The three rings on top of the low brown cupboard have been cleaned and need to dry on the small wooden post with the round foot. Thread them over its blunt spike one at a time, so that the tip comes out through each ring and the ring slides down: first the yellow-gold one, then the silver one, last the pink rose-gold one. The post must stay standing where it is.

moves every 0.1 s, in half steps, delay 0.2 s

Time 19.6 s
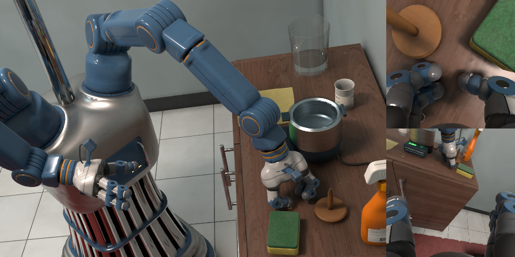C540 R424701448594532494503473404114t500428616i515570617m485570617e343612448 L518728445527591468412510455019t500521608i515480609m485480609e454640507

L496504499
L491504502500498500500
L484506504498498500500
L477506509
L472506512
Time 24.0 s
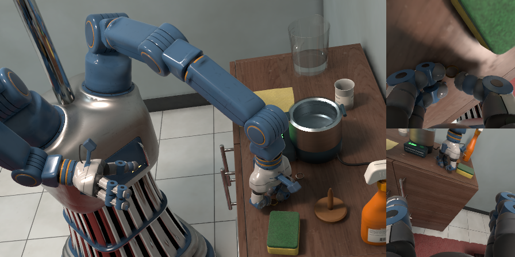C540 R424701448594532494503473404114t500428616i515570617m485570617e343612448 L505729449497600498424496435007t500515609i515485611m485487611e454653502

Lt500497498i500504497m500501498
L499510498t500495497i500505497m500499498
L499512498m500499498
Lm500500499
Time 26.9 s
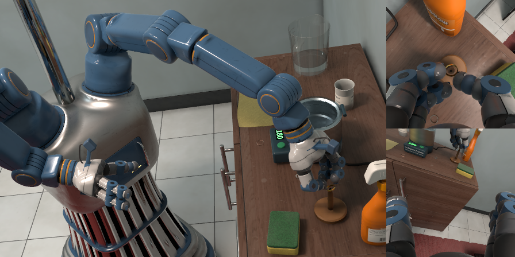C540 R424701448594532494503473404114t500428616i515570617m485570617e343612448 L534708438535587465429500430000t500513607i514488610m485491609e457647506

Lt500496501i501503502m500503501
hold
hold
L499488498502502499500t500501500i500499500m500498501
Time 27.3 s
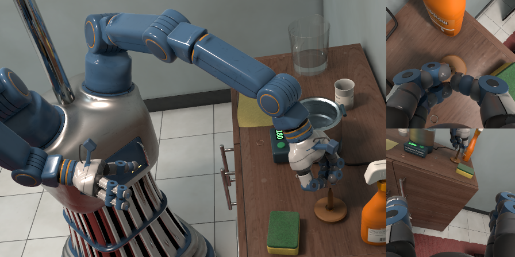C540 R424701448594532494503473404114t500428616i515570617m485570617e343612448 L534708438535587465429500430000t500510607i515492610m485492610e457647506

L498476501505506497500t500505500i500495500m500494500
L496484509516518492500t500510500i500489501m500488501
L493502519530532487500t500511500i500489499m500488500
L492512525539544485500t500509500i500490500
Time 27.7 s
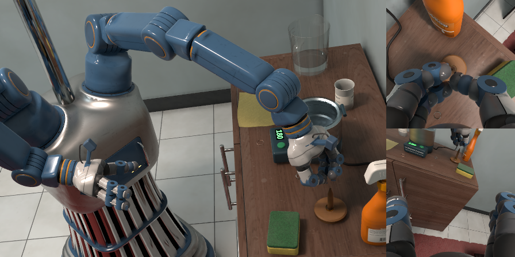C540 R424701448594532494503473404114t500428616i515570617m485570617e343612448 L533705439536588468424507435001t500513608i515489610m485489610e457645507

L490518531543550486500i500494499m500495499
L490520533547550487500
L490522531546552489500
L491524529547552493500
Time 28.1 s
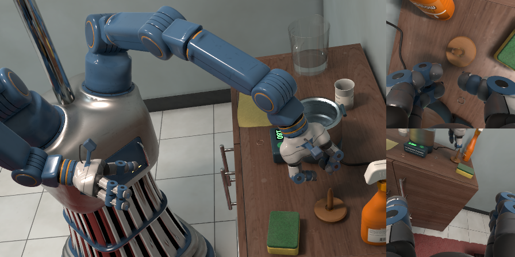C540 R424701448594532494503473404114t500428616i515570617m485570617e343612448 L532708446536592484409531472018t500521608i515480610m485481610e455645505

L490524531548552495500
L490526531548554499500
L488526530547554503500
L490530533546552505500
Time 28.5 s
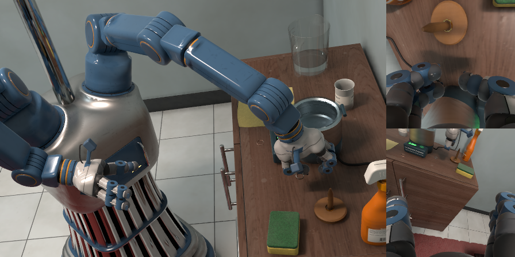C540 R424701448594532494503473404114t500428616i515570617m485570617e343612448 L529712453537593502409535524019t500522608i515480610m485480610e454648504

L490532531544550507500
L492538525537542507500
L494542517527530507500
L498538508515516506500
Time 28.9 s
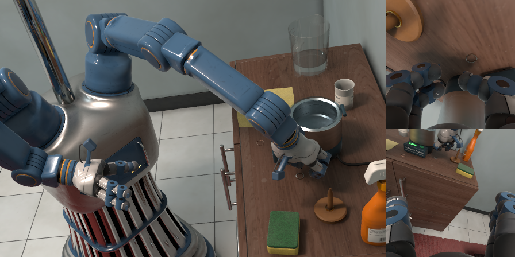C540 R424701448594532494503473404114t500428616i515570617m485570617e343612448 L527719460536591519425516564019t500522608i515480610m485480610e454652502

L500530502
L500518498
L499508498
hold
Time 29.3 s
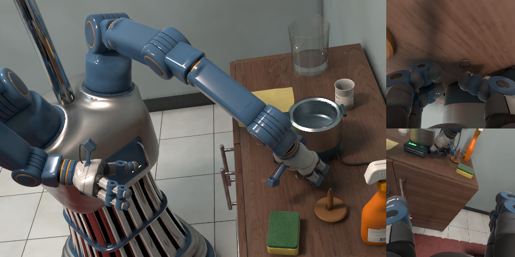C540 R424701448594532494503473404114t500428616i515570617m485570617e343612448 L527725461535591523429510570019t500522608i515480610m485480610e455656502

hold
hold
L501506496
L501510496500500498500
L501514496
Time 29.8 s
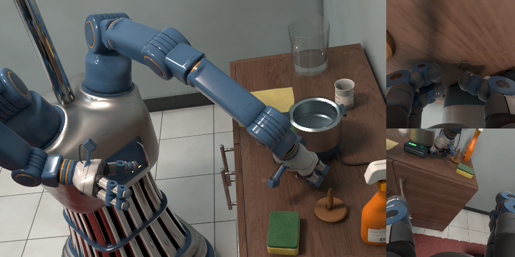C540 R424701448594532494503473404114t500428616i515570617m485570617e343612448 L527725461535591522429510570019t500522608i515480610m485480610e455656502

L499512496
L499512498
L500512498
L500510498
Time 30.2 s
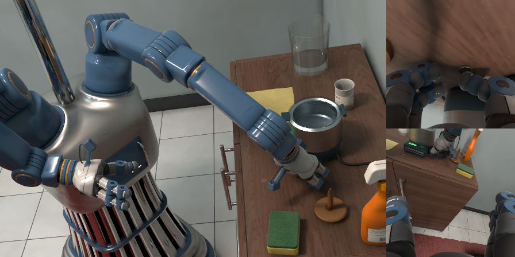C540 R424701448594532494503473404114t500428616i515570617m485570617e343612448 L527728461536591522429511570019t500522608i515480610m485480610e455658501

L500508498
L499508498
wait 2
L495508497500500502500
L487508495
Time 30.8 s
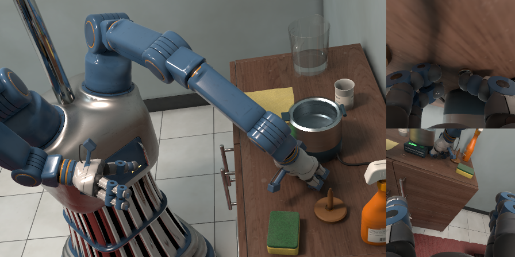C540 R424701448594532494503473404114t500428616i515570617m485570617e343612448 L527728461536591522429511570019t500521607i515480609m485480610e455658501

L480506491t500501501
L476506488i502500501
L475506486
L475506486i502500501
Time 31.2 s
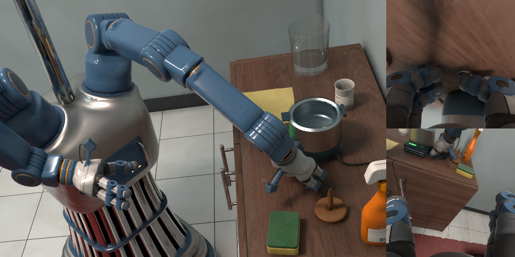C540 R424701448594532494503473404114t500428616i515570617m485570617e343612448 L524728460535591522429511570019t500521607i514480609m485480610e453656500

L478508488t500501501
L486506490i503500500
L491500494
L497494497500498502500t500501501
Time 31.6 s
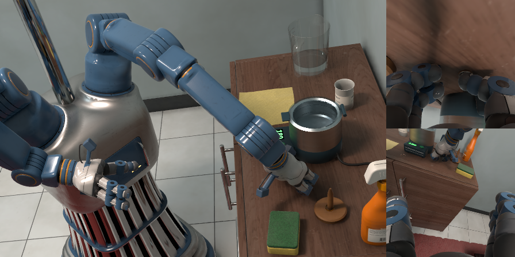C540 R424701448594532494503473404114t500428616i515570617m485570617e343612448 L519728458536591522429511570019t500521608i515480609m485480610e450654499

L497492503492490515500
L496496509483482527500i499500500
L497500512478478532500t500500499
L497502512478478532500
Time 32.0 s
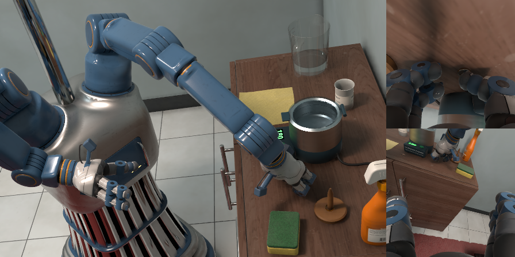C540 R424701448594532494503473404114t500428616i515570617m485570617e343612448 L518727459524595518423508564020t500522609i517480609m485480610e454652502

L498502510480478532500i499500500
L496502509482480531500
L499500506487486519500
L498502501
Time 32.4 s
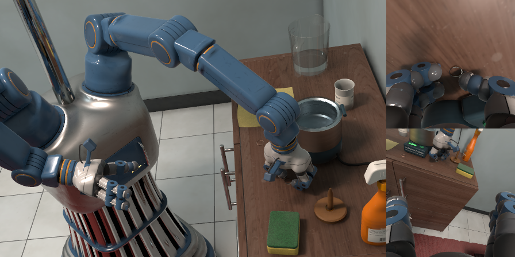C540 R424701448594532494503473404114t500428616i515570617m485570617e343612448 L518727461502600506414499551019t500522608i516480609m485480610e463652510

hold
hold
L502510500502502499500
L503516505
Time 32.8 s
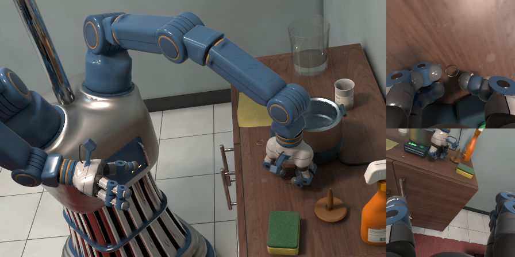C540 R424701448594532494503473404114t500428616i515570617m485570617e343612448 L518726462496600501412496548019t500522608i515480609m485480610e464652511

L501516502
L502512500
L500508498
L499506498
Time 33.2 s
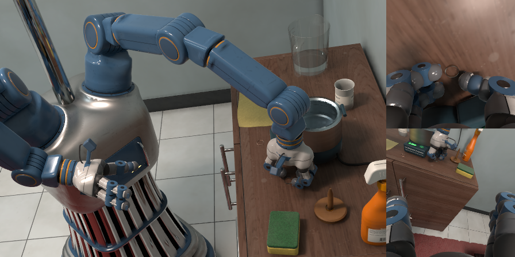C540 R424701448594532494503473404114t500428616i515570617m485570617e343612448 L518729463497600502413496548019t500522608i515480609m485480610e464653511

hold
hold
hold
Lt500495500i500505500m500505500
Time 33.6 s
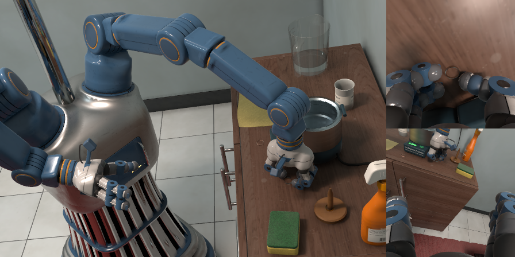C540 R424701448594532494503473404114t500428616i515570617m485570617e343612448 L518729463497600502413496548019t500522608i515480609m485480610e464653511

hold
Li500505500m500505500
Lt500495500i500505500m500506501
Lt500495500i500506502m500507502
Lt500495500i500506502m500507501
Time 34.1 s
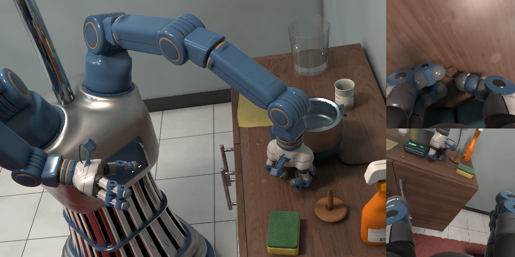C540 R424701448594532494503473404114t500428616i515570617m485570617e343612448 L518729463497600502413496548009t500517608i515485610m485485610e464653511

L500508498t500501500i500500499m500506500
Lt500498498i500503498m500501499
Lt500496497i500504497m500501498
L499510498t500495497
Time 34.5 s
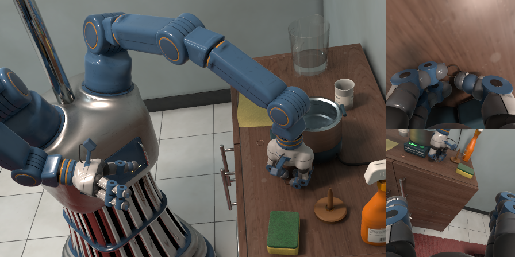C540 R424701448594532494503473404114t500428616i515570617m485570617e343612448 L518729463497600502413496548005t500517609i515486611m485491611e464653511

hold
hold
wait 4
L499500498
L499496498
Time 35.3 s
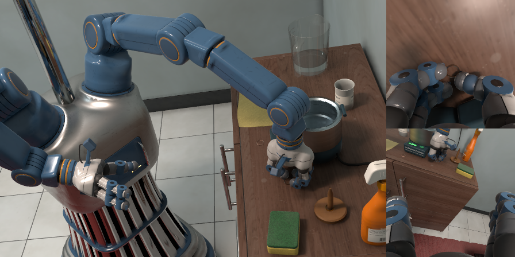C540 R424701448594532494503473404114t500428616i515570617m485570617e343612448 L518729463497600502413496548005t500517609i515486611m485492609e464653511

L500488498
L500482498
L499488498
hold
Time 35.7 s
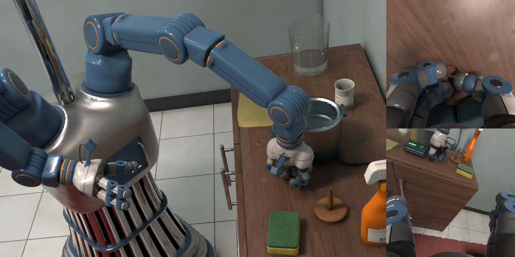C540 R424701448594532494503473404114t500428616i515570617m485570617e343612448 L518727463497600502413496548004t500516608i516485612m485492609e464651511

hold
L500488498
L500472498500498500500t500497498i499506496
L505458489497488497500
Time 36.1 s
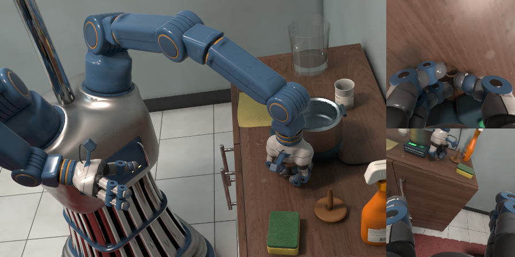C540 R424701448594532494503473404114t500428616i515570617m485570617e343612448 L518725463497600502413496548004t500516608i516485612m485492609e464650511

L511452480494474492500
L520454468486456488500
L525464457479440485500
L528470451475434484500
